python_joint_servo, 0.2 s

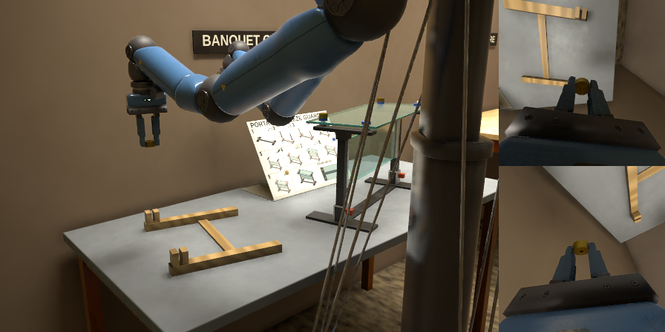R joints 57 43 86 27 -114 -53, 476 -658 325, 45 7 -89, -17 98 -1, 26. L joints -42 58 56 0 -114 -21, 551 -208 309, 0 0 -100, 89 45 0, 25. Torso joints 653. Base. Camera 165 887 532, 11 -96 -25, -99 -11 -2
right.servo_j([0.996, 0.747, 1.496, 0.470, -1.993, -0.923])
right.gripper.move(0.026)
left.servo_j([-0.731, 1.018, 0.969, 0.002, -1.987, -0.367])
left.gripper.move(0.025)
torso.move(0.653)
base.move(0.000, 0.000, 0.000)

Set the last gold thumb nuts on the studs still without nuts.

right.servo_j([0.996, 0.740, 1.492, 0.469, -1.984, -0.928])
right.gripper.move(0.000)
left.servo_j([-0.731, 1.013, 0.964, 0.002, -1.978, -0.367])
left.gripper.move(0.000)
torso.move(0.676)
